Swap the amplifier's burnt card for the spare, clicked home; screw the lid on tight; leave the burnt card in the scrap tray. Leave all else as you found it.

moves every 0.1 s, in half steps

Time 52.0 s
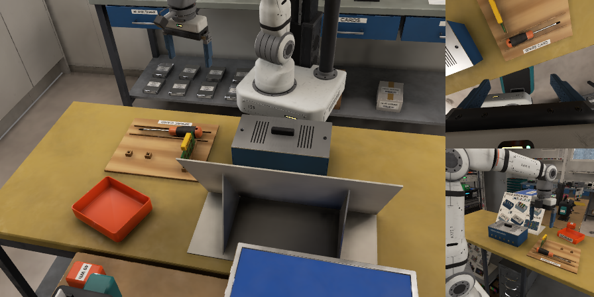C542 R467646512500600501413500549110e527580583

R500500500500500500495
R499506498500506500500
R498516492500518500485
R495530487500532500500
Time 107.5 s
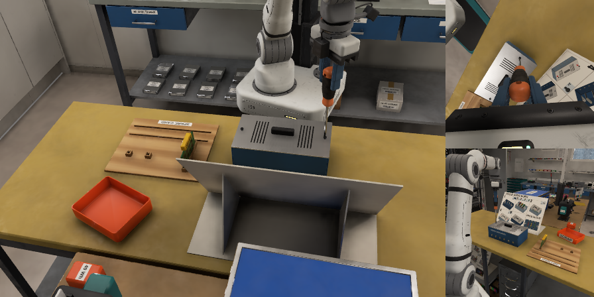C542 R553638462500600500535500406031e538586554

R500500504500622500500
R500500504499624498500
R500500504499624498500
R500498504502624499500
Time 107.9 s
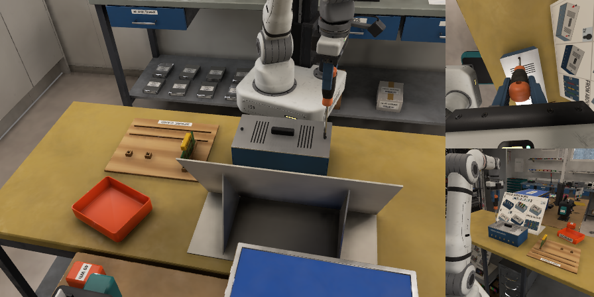C542 R553638463500600500449500414031e538586555

R505498504502622499500
R505500502500622500500
R504500503500624500500
R503500501499624498500
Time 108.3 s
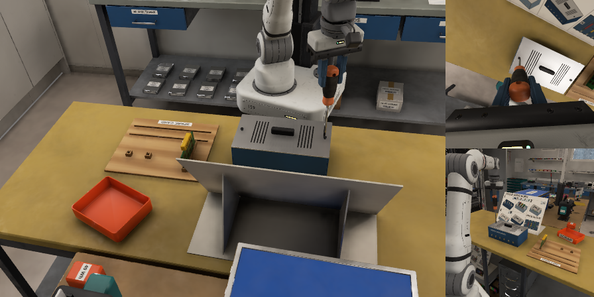C542 R553638464499600500401500486031e538586555

R504500500499624498500
R504498500499622498500
R504498498502622499500
R503500496502624499500
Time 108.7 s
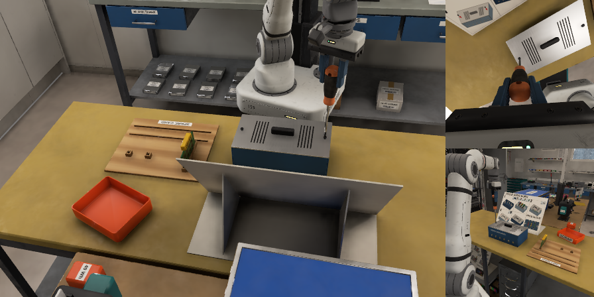C542 R554638463500600500427500568031e539586555

R503500496500624500500
R501500497499624498500
R501500497499622498500
R500500496500622500500
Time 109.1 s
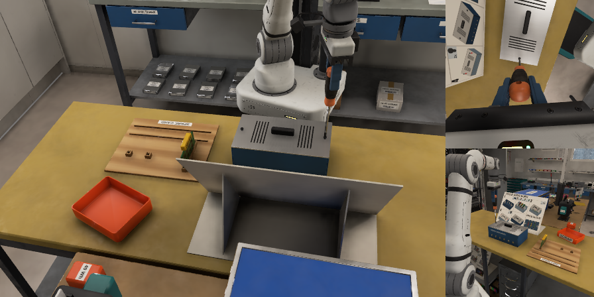C542 R554638462500600500507500600031e539586554

R500500496500624500500
R498500496500616500500
R497506499500574500500
R500510500500520500500
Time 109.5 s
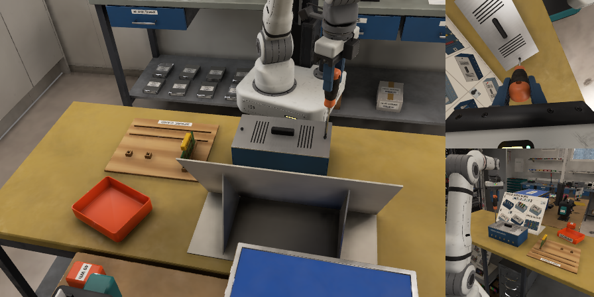C542 R554639462500600500567500574031e539586554

R501508502500456500500
R502508504501404502500
R502506504501380502500
R500506504501376502500
